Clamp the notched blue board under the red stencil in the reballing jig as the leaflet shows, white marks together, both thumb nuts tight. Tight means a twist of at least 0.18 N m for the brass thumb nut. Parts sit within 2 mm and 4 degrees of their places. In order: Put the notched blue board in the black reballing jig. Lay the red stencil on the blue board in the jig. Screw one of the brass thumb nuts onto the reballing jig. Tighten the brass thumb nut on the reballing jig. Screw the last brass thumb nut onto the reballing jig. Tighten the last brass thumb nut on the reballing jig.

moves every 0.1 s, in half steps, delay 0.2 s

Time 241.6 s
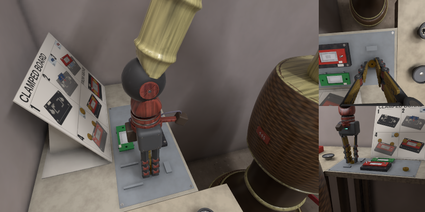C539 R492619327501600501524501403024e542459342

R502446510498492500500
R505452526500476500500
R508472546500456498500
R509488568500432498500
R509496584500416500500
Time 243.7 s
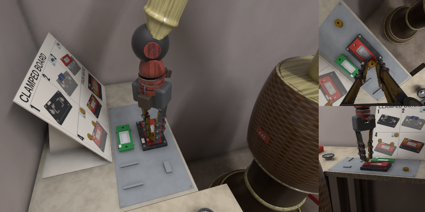C539 R494612352500600501590500456024e546451358

hold
R502498502500506502500
R502498502500544502500
R500498502500582500500
R500498502500602500500
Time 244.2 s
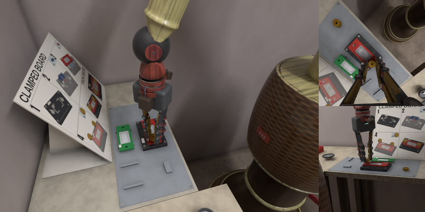C539 R494613352500600501588500452024e545452358

R500498502500606502500
R500498502498606502500
R500498502498606502500
R500498500500606500500
R500498500500606500500
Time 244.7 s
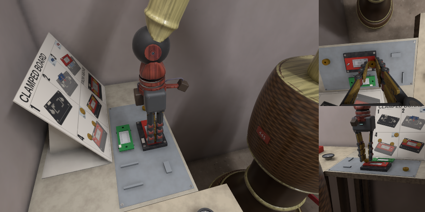C539 R494613352500600500514500401024e545452358

R500498500500608502500
R500498502500608502500
R500498502500606502500
R498498502500606502500
R498498502500606502500
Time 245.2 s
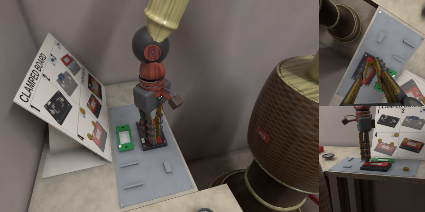C539 R494613352501600500425501434024e545452358

R498498502500606502500
R498498502500606502500
R498498502500608502500
R498498502500608502500
R498498502500606502500
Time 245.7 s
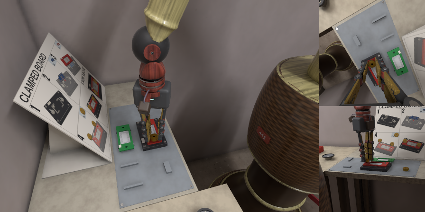C539 R495613352501600500403501524024e545452358

R498498502500606502500
R498498502502600502500
R498498502502564502500
hold
hold
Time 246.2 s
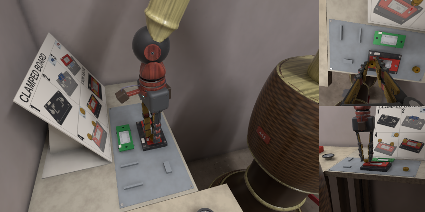C539 R494613351501600500462500592024e546452358

hold
R498498504500500502510
R498498504500500502509
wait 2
R502496502
hold
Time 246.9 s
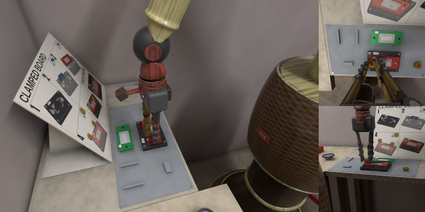C539 R494613351500600500466500594027e546452358

R504496500500474500500
R502498500500430500500
R502498502500400500500
R502498502500390500500
R502498502500388500500
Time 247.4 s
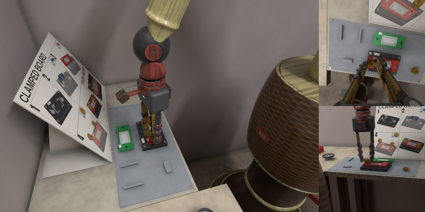C539 R494613352500600500445500584033e546452358

R502498500500386500500
R504498500500386498500
R504498500500388498500
R502498502500388500500
R500498502500388502500
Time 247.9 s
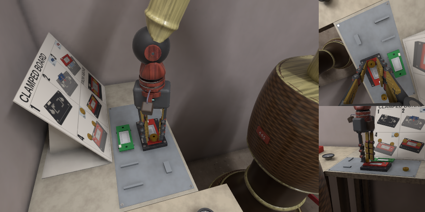C539 R494613352500600500400500506033e546452358

R502496502500388500500
R502496500500388500500
R502498500500388500500
R502498500500388500500
R502498502500388500500
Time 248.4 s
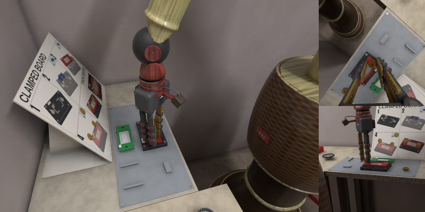C539 R494613352500600500452500412033e546453358

R502496502500388500500
R502498502500388500500
R502498500500386500500
R502498500500386500500
R502496500500388500500
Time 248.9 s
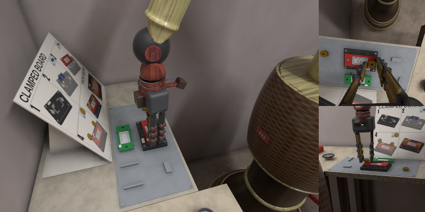C539 R494613352500600500550500414033e546453358

R502498502500388500500
R502498502500388502500
R502498500500388502500
R502498500500388500500
R502498500502388500500
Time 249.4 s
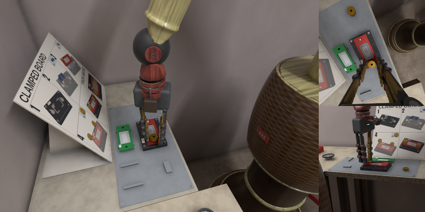C539 R494614352500600500600500499033e546453358

R502498502500388500500
R502498502500388500500
R502498502500388500500
R502496500500412500500
R502496500500456500500
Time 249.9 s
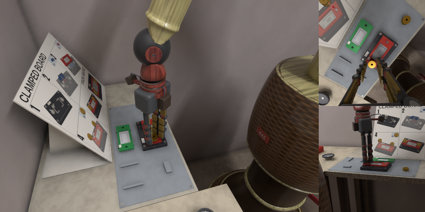C539 R494614352500600500552500585033e546453358

R502496500500488500500
hold
R500496502500500500487
hold
R502498502
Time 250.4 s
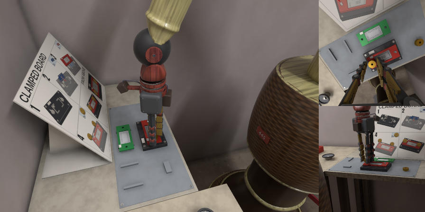C539 R495614351500600500514500599033e547453358

hold
hold
hold
hold
R502496500500500500495
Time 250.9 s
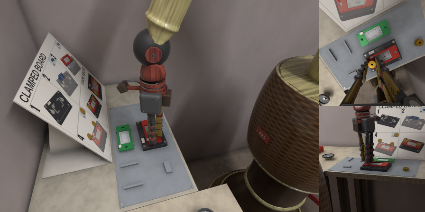C539 R495614351500600500514500599024e546453358

R502496500500526502500
R502496500500570502500
R502496502500600500500
R502496502498610500500
R502496502498612500500
R502496502500612500500
